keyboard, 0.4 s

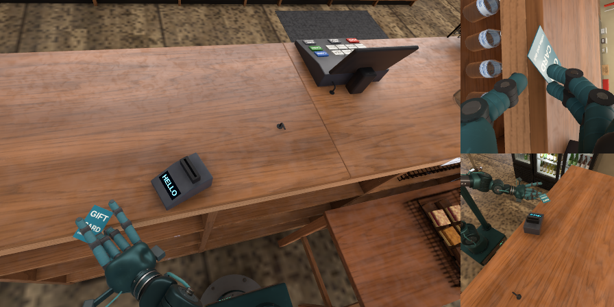R -200 639 97, -73 42 54, -11 -85 51, 20, tips 0 -20 145, 35 102 129, 12 18 146, -12 18 146, -35 102 129. Camera 654, 13 86 49, 99 -15 0

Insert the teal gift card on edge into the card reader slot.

> a3 f9 s4 i16 q8
